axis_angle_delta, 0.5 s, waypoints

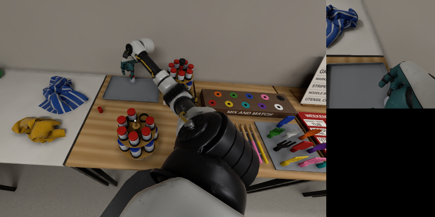R 565 -517 118, 2 22 -98, 99 -11 -1, 28, tips 15 17 124, 15 77 126, 6 43 74, -10 40 66, -21 39 59. Base. Head -58 50. Camera 60 -71 629, 30 -54 -79, -84 -53 5

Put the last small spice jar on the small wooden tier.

position: 3.8 -6.9 -2.7; rotation: -0.03 -0.01 -1.00 28.4; gripper: 2.8; thumb: 0.0 0.0 0.0; index: 0.0 0.0 0.0; middle: 0.0 0.0 -0.1; ring: 0.0 0.0 0.0; little: 0.0 0.0 0.0
base: 0.0 0.0 0.0
